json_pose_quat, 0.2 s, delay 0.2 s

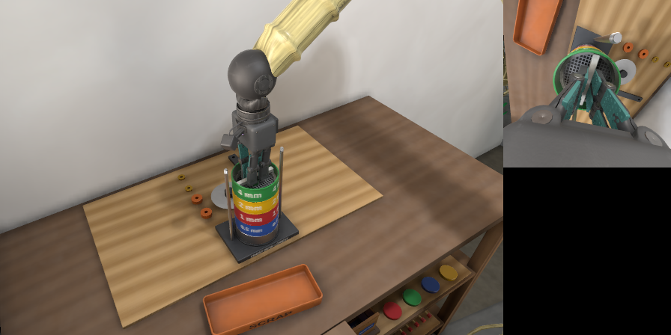R 670 -248 207, 0 0 -100, 69 -72 1, 9. Base. Camera 552 348 748, 16 -74 -65, -98 -18 -3
{"arm": {"position": [0.670, -0.248, 0.207], "rotation": [0.003, 0.927, 0.374, 0.001], "gripper": 0.009}, "base": [0.000, 0.000, 0.000]}

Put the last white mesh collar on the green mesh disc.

{"arm": {"position": [0.670, -0.248, 0.206], "rotation": [0.002, 0.927, 0.374, 0.001], "gripper": 0.032}}
